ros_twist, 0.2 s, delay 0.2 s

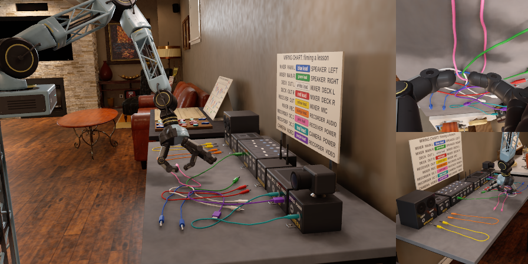R 610 -110 51, 8 -43 -90, 99 -8 12, 17, tips 0 -21 158, 30 125 157, 0 19 160, -30 125 157. Camera 284 -1398 469, 29 94 -20, 95 -30 -3

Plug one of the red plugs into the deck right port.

twist: {linear: {x: -0.022, y: 0.001, z: -0.073}, angular: {x: 0.00, y: 0.00, z: 0.00}}
gripper: {position: 0.018}
thumb: {thumb_x: 0.000, thumb_y: 0.000, thumb_z: 0.000}
index: {index_x: 0.000, index_y: 0.000, index_z: 0.000}
middle: {middle_x: 0.000, middle_y: 0.000, middle_z: 0.000}
ring: {ring_x: 0.000, ring_y: 0.000, ring_z: 0.000}
